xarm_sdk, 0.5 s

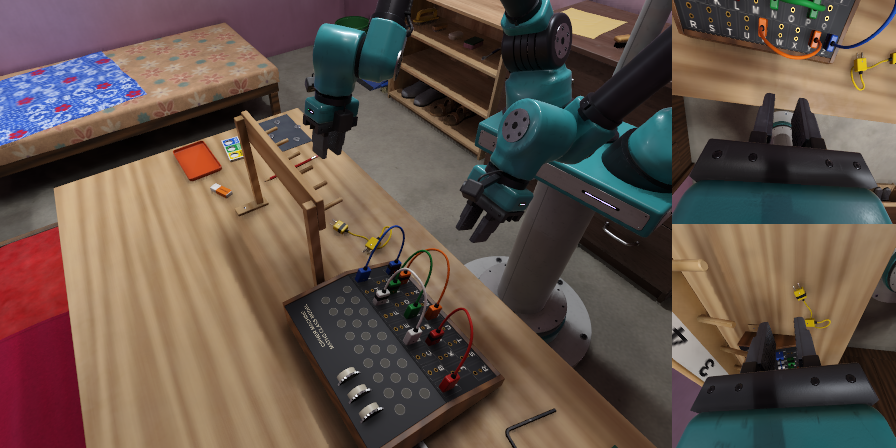R 652 -242 206, 20 -1 -98, -98 1 -20, 26. L 568 73 162, 41 -6 -91, -12 -99 1, 24. Camera 1038 347 689, -39 -59 -71, -80 60 -5
right.set_servo_cartesian([652.2, -241.8, 206.0, -168.3, -0.4, -90.4])
right.set_gripper_position(236)
left.set_servo_cartesian([567.6, 73.0, 161.9, 179.6, -24.6, -6.9])
left.set_gripper_position(218)

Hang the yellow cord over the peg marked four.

right.set_servo_cartesian([630.3, -189.3, 117.5, -178.1, -0.2, -72.0])
right.set_gripper_position(235)
left.set_servo_cartesian([567.7, 73.1, 161.8, 179.6, -24.5, -6.9])
